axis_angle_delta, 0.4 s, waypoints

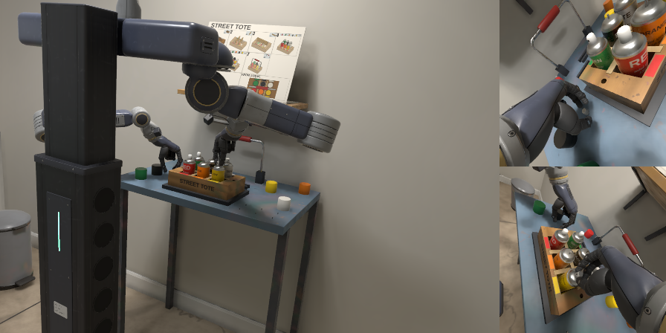R 409 -87 134, 5 5 -100, 67 74 7, 0, tips 15 41 123, 26 61 126, 6 48 122, -10 43 56, -22 41 51. L 458 164 46, 4 -3 -100, -87 50 -5, 26, tips 15 -27 124, 24 -67 125, 6 -67 125, -10 -40 66, -21 -39 60. Base. Camera -727 -706 460, 88 39 -25, 43 -90 11

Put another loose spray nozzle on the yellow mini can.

right position: 0.1 -0.1 -0.9; rotation: -0.02 0.02 1.00 17.5; thumb: 0.3 2.0 -0.9; index: -0.4 -1.7 -0.6; middle: 0.0 -0.5 -0.2; ring: 0.0 0.0 0.0; little: 0.0 0.0 0.0
left position: 0.0 0.0 0.0; gripper: 2.6; thumb: 0.1 0.0 0.0; index: 0.0 0.0 0.0; middle: 0.0 0.0 0.0; ring: 0.0 0.0 0.0; little: 0.0 0.0 -0.1
base: 0.0 0.0 0.0
